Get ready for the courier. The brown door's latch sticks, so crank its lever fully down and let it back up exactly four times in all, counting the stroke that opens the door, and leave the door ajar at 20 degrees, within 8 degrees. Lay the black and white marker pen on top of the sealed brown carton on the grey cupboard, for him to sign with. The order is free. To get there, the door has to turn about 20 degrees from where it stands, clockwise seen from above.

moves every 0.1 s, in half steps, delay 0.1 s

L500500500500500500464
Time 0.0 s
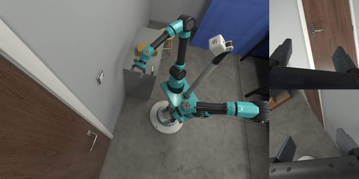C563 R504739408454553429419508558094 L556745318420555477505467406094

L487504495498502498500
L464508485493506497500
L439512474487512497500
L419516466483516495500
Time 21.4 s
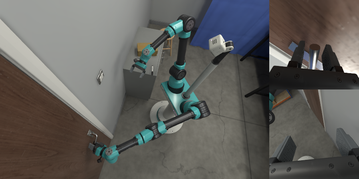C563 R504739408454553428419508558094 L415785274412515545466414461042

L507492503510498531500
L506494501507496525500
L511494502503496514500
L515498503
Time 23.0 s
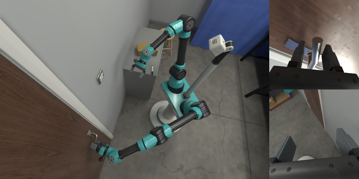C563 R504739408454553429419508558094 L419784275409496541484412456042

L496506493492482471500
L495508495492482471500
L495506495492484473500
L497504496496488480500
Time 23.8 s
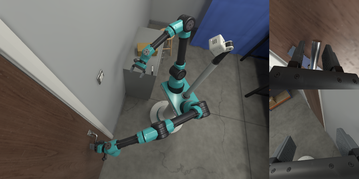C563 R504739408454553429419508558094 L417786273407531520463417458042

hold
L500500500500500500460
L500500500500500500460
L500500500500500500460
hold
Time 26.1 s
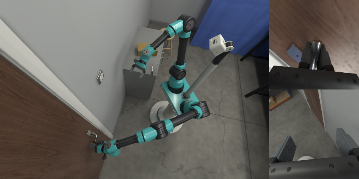C563 R504739408454553429419508558094 L416787274408532521462422451016

L494496499488500502500
L493488495475500507500
L492480493465500507500
L492476491459500509500
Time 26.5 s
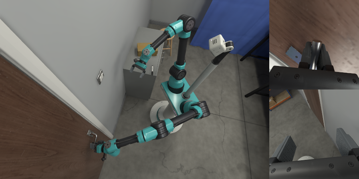C563 R504739408454553429419508558094 L416785273407532518464416459016

L494472493457500509500
L495472495459500509500
L498478498467500507500
L498484498475500505500
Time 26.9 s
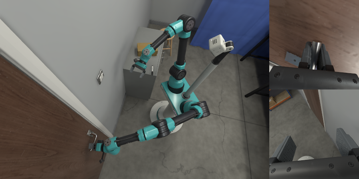C563 R504739408454553429419508558094 L416777271405529508471405490016

L498492500484500503500
hold
hold
L500510502512500498500
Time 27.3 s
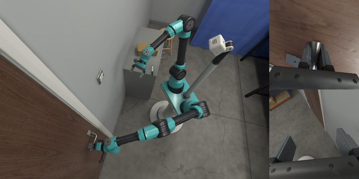C563 R504739408454553429419508558094 L416776270404528506472404496016

L501524504531500493500
L502540510549502490500
L501548516561502487500
L503548524565502487500
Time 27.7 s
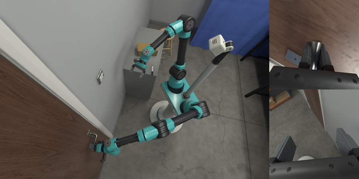C563 R504739408454553428419508558094 L416782272406531514466411470016

L504544528561502487500
L501536526549502490500
L501526522537502492500
L501516514520502498500
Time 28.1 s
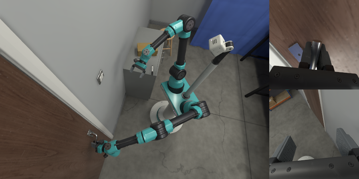C563 R504739408454553429419508558094 L417790276409532527458434437016

hold
hold
L508510507504504497500
L519510502502506498500
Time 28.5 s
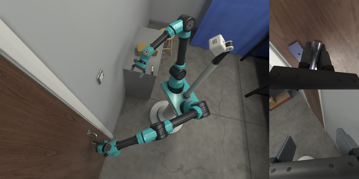C563 R504739408454553429419508558094 L417790276409530528459435435016

L540508494502510498500
L559510488504512497500
L574510481504514497500
L581508477502516498500
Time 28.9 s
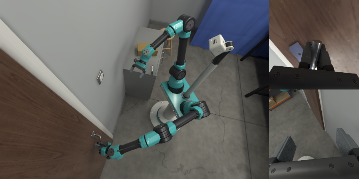C563 R504739408454552428419508558094 L427790273411530533455435439016

L579502469492516502500
L572496464479516506500
L562490463469514510500
L556488464468512511500
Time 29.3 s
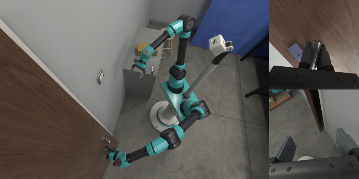C563 R504739408454552428419508558094 L442789265414530540451430448016

L550484465466512513500
L546482468464512516500
L545482470465510518500
L543480473465510518500
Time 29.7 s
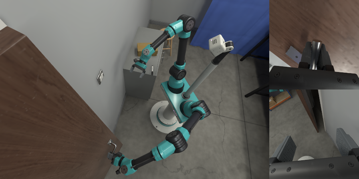C563 R504739408454553428419508558094 L454784255414531540456414473016

L540482475467510517500
L538480478467510519500
L534484485473508516500
L529488490478506513500
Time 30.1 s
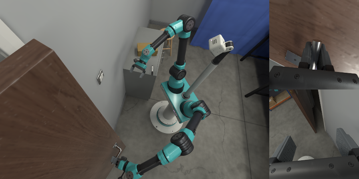C563 R504739408454553428419508558094 L461779248413529539466406495016

L520494496484506510500
L515498501489504506500
hold
L506504507496502503500
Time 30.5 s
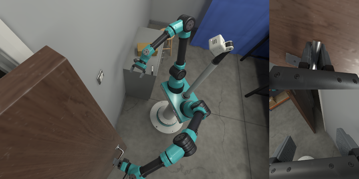C563 R504739408454553429419508558094 L464776246412528538471404505016

hold
hold
L500500500500500500500
hold
hold
hold
L500500500500500500534
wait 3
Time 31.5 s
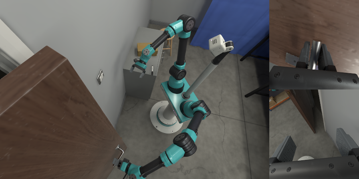C563 R504739408454553429419508558094 L464776246412528538471404505026

hold
hold
L502500500
L512498500498502502500
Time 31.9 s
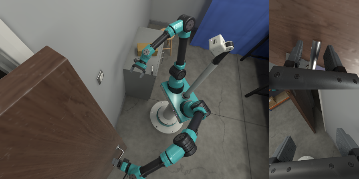C563 R504739408454553428419508558094 L464776245412528538471404505050

L526498499
L544492487
L562482475
L571476469
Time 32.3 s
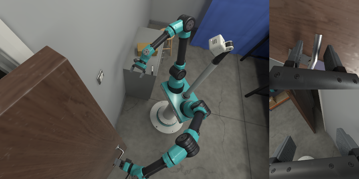C563 R504739408454553428419508558094 L470776244412528538472404505050

L571478469
L556482476
L539488484
L519494492
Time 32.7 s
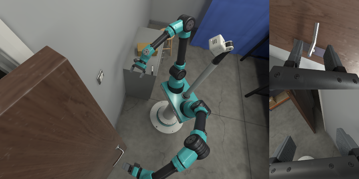C563 R504739408454552428419508558094 L483771238412528538472404505050

hold
hold
hold
R512514520504496499460
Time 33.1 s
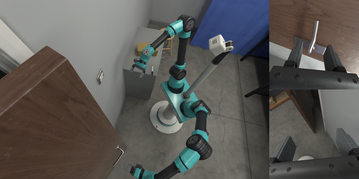C563 R504739408454553429419508558094 L487770237412528539472404505050

R527530541508492498500
R541544559510488498500
R550556573514486497500
R554560581514486497500
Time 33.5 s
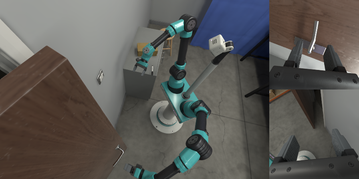C563 R511747418459557429415506553072 L487770237412528539472404505050

R554562581516484497500
R554562581516484497500
R553560579515484495500
R556562582515484495500
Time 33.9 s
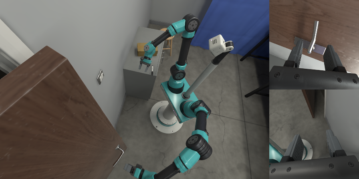C563 R522760436468565431410502543054 L487770237412528539472404505050

R554562581516484497500
R551560579516484497500
R553562579516484497500
R554564581516484497500
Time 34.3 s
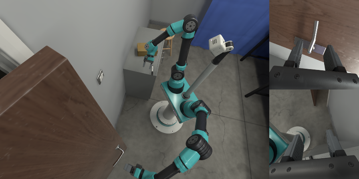C563 R534773453478573435405500532054 L487770237412528539472404505050

R553566579515486495500
R551568579517486494500
R549568578518484496500
R548572576516484497500
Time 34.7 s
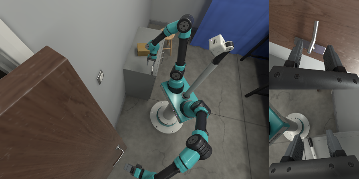C563 R545787470486580441402499522054 L487770237412528539472404505050

R548576572515484495500
R542578563515486495500
R533574548512488498500
R521564532508492498500
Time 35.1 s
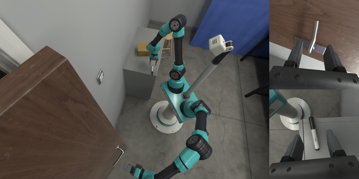C563 R555803484494585448401500511054 L487770237412528539472404505050

R510544518
R504522507
hold
hold
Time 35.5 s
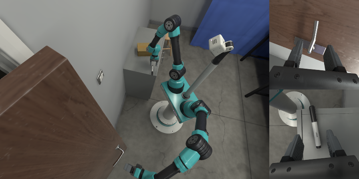C563 R557811488496586450400500509054 L487770237412528539472404505050

hold
R498510490
R496524480500498500500
R494538473
R494548471500498500500
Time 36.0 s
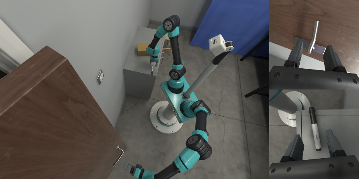C563 R556813486496586450400500508054 L487770237412528539472404505050

R496548478
R498544488
R500530498
R500520500
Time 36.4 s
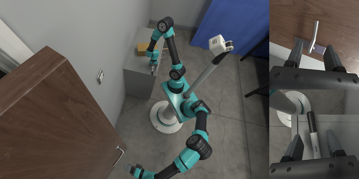C563 R555823481497586450400500507054 L487770237412528539472404505050

R500510500
hold
hold
R500500500500500500460
